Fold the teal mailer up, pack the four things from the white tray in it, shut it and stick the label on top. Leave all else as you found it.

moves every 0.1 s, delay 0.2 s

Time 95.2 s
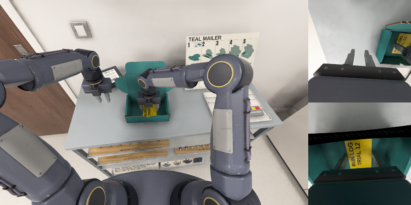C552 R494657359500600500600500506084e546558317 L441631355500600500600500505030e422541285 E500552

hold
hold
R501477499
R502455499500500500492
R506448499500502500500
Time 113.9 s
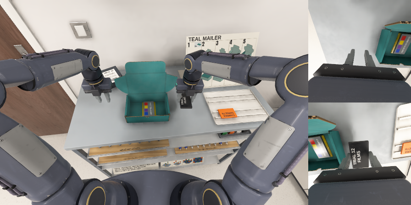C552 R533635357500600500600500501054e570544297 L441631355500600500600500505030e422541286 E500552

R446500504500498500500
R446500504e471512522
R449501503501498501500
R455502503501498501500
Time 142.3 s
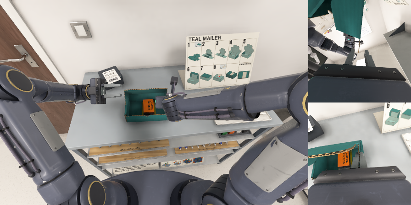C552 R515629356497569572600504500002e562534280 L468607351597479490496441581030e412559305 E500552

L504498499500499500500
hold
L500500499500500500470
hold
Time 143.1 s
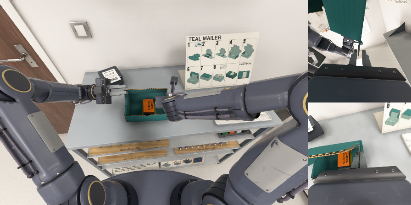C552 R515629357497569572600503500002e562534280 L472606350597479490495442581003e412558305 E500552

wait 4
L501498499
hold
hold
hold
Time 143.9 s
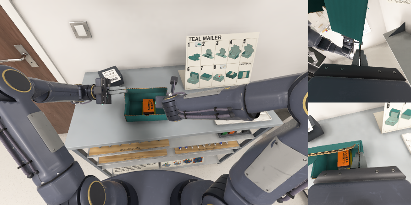C552 R515629357497569572600504500002e562534280 L472606350597479490496442581002e412558305 E500552

R500499499500500500500 L501499499
hold
hold
hold
hold
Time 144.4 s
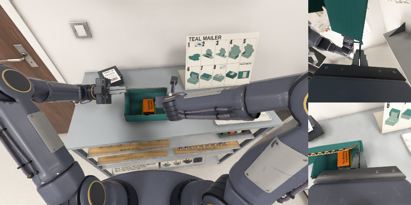C552 R515629356497569572600504500002e562534280 L472606350597479490496442581002e412558305 E500552

hold
hold
hold
R501499499500500500516
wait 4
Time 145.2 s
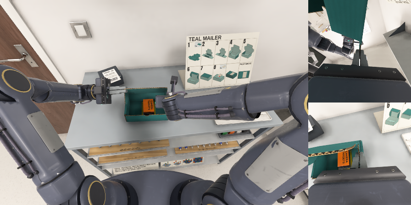C552 R515629356497569572600504500002e562534279 L472605350597479490496442581002e412558305 E500552

hold
R501499498
R507490489498500500500
R515480480494500499500
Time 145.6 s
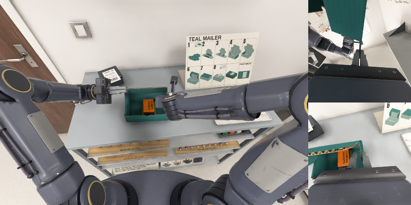C552 R515629356497569572600503500018e562534279 L472605350597479490495442581002e412558305 E500552

R528481482489499499500
R539487491484499499522
R538493505482499499500
R527496516481498498500 L501500499501500500500
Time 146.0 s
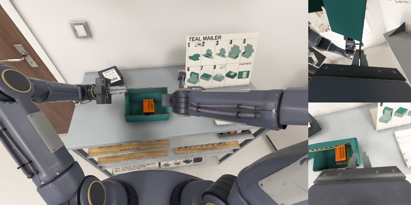C552 R526622350498579561600502501018e573533267 L472605350597479490495442581002e412558305 E500552

R510500529481498498500 L501501497507500500500
R497503539481498499540 L501503495514500500500
R489505543481498499540 L500505494519500501500
R485505541482498499533 L500505494520500501500
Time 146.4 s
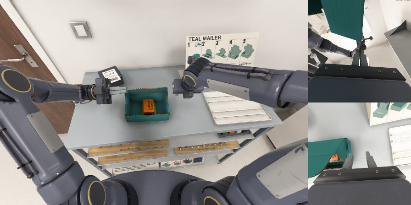C552 R532622362498593536600501503052e571536279 L472606349597480489495434575002e412558305 E500552

R472505530487499499500 L500506494521500501500
R458505515492499499500 L501507494521500501500
R448505504495499499500 L501507494521500501500
R447506502496500500500 L500507494521500501500
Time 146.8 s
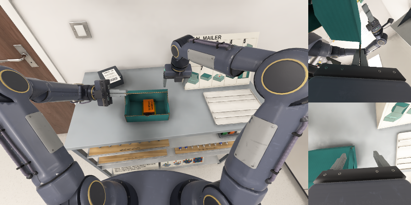C552 R520624374499599516600500505085e560544301 L472609347598486484496415553002e411558304 E500552

R447508501496500500500 L500508495521500502500
R449509500497500500500 L500508495521500502500
R460514498498500500500 L501508496521500501500
R473519497 L501509496521500501500
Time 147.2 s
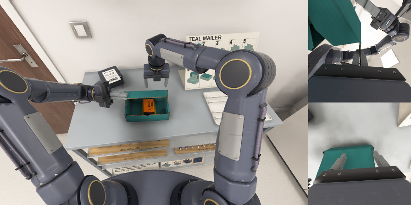C552 R498628375500600509600500505085e545551310 L472612345598493481498403526002e411558303 E500552

R487515497 L501509496521500502500
R496506498 L501509497520500502500
R501501499 L501509498520500501500
L501509498520500501500
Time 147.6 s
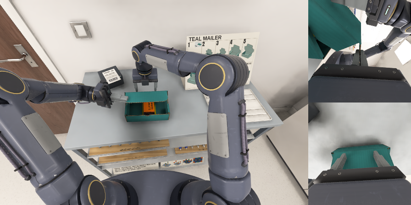C552 R490634375500600508600500505085e540554312 L473616344598501479500400496002e410558303 E500552

R501500499 L501509498520500501500
L501510498521499502500
R501500498 L501510499521499502500
L501509500521500501500
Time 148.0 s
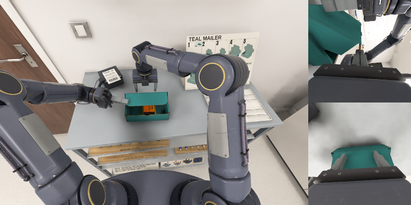C552 R490634375500600509600500505085e540554312 L473620343598508481501405467002e409558302 E500552

R501500499 L500509500520500501500
L501509500520500501500e500499499
R501501498 L501509501520500501500
L501509501520500501500
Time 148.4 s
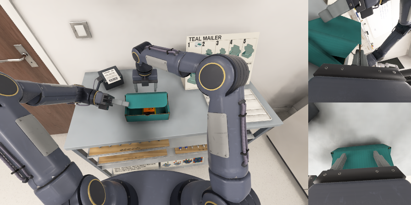C552 R490634374500600509600500505085e540554312 L473624344598515484503419441002e408557300 E500552

L501510501520499501500
R501501499 L500511501520499501500
R501501498 L500511501520500501500
R501502498 L500511501520500501500
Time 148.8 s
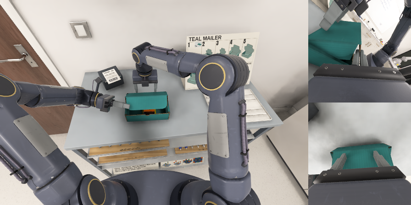C552 R490635374499600509600500505085e540554312 L473629344597520490504440420002e407558300 E500552

R501501498 L501510500518500501500
R501502498 L501510500516499501500
R501502498 L501510499513500501500
R501503498 L501509498509500500500
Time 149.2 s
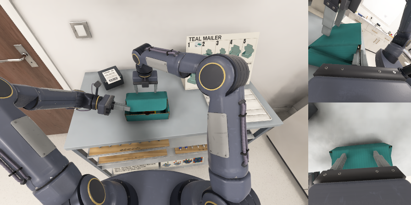C552 R490636374500600509600500505085e540554312 L472634345597524496505463407002e405559299 E500552

R501503498 L501507496505500500500
R501502498 L501505495501500500500
R501502498 L501502494496500499500
R501502498 L501501494491500499515
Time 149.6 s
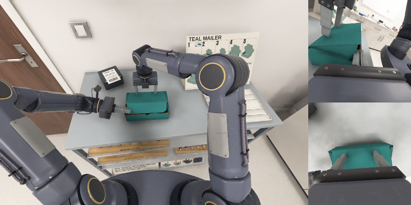C552 R490637373500600509600500505085e540554312 L473637344597525498506470405002e404560299 E500552

L501499495492500499508
hold
hold
hold
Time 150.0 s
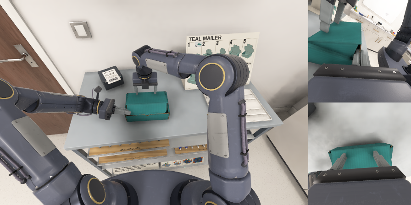C552 R490637373500600509600500505085e540554312 L473638342597523496506461408010e404561300 E500552

hold
hold
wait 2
L484495500
L469491500499500500500
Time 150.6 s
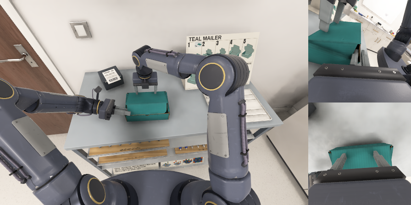C552 R490637373500600509600500505085e540554312 L473638342597523496505461408010e404561300 E500552

R501503498 L469490501496495497500
R501506497 L479490502491490494500
R501508496 L485490502489488492500
R501510495 L485491503489488492500
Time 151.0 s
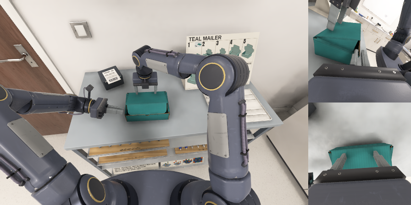C552 R490637373500600509600500505085e540554312 L462634343598520500509457410010e401560296 E500552

R501513495 L485491504488487492500
R501513495 L485492505488487492500
R501510497 L485493506489487492500
R501507497 L486495507489488492500
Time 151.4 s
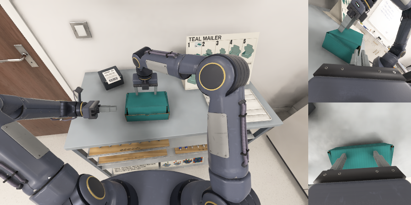C552 R490640373500600509600500505085e540554312 L455631345598510515518440422010e398560292 E500552

L486496509489488492500e498501498
R501502497499500500460 L486496510489487492500
R503487498498500500460 L485496509489487492500
R506470499497500500460 L485496508489487492500
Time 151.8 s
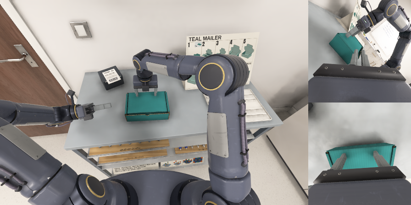C552 R490640372499600509600500505085e540554312 L449629349595503532523426437010e397560290 E500552

R511458501495500500500 L485495508489488492500
R515461501493500500460 L485496509489488492500
R511476501495500500468 L486497510488487492500
R504491499 L488497510488487492524
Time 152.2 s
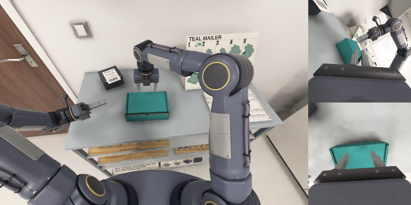C552 R493628373500600503600500505055e543553311 L442627353587498549524414455010e396559287 E500552

L492497512489487493500
L497498515489488493500
L501499518489488492500
L503499518489488492500
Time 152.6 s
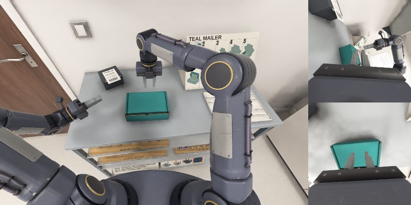C552 R495624373500600500600500505030e543553311 L437626358576499565520405475010e397556285 E500552

L503499518489487493500
L502499518489487493500
L502500518489487492500
L502500517489487492500
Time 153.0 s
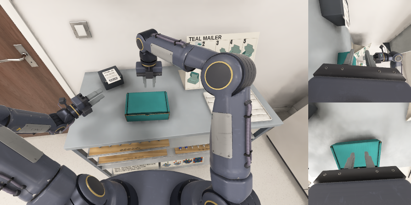C552 R495624373500600500600500505030e543553311 L438626366563503578512401494034e400554286 E500552

L503500517488487492500
L503499517488488493500
L502500518488488493500
L502500516489488493500
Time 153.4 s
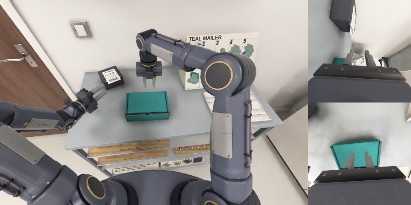C552 R495624373500600500600500505030e543553311 L438627374548511587499401513034e403552286 E500552

L502500514490488493500
L502501512492490494500
L502502507495494496500
L501502502
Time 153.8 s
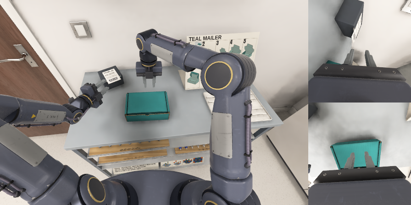C552 R495624373500600500600500505030e543553311 L439627382535520592485405527034e407549287 E500552

hold
L500500499
hold
hold
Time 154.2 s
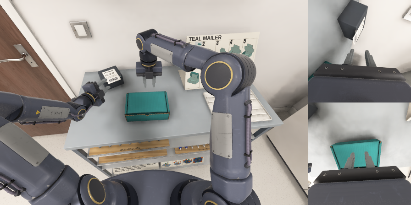C552 R495624373500600500600500505030e543553311 L439628383532522592482406529034e407550288 E500552

L503513511500499500500
L505525522
L506523525500499500500
L505512521
